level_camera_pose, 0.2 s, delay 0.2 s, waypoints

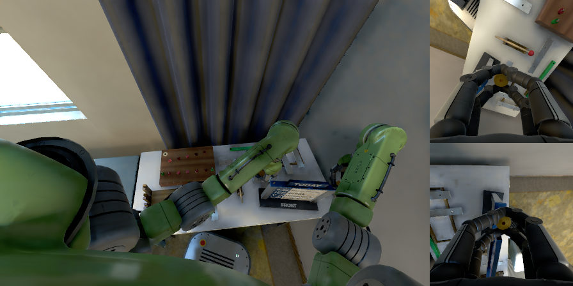R 477 645 232, 6 99 -16, 11 -16 -98, 0, tips 20 2 143, 18 8 148, -18 5 146, -18 -1 143. L 183 639 272, -1 100 0, -47 0 88, 0, tips 20 2 145, 18 -4 145, -18 -4 145, -18 3 146. Base. Camera 899, 0 84 54, 100 0 0
R619661308506599484511484402000t500500500i500500500m500500500r500500500 L546660318499600500453500588000t500500500i500500500m500500500r500500500 B500500500

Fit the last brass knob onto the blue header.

Rt499527479i500450456m500457462r500538467 L562660312500600500489500599000t499480488i500529481m500529481r500470480
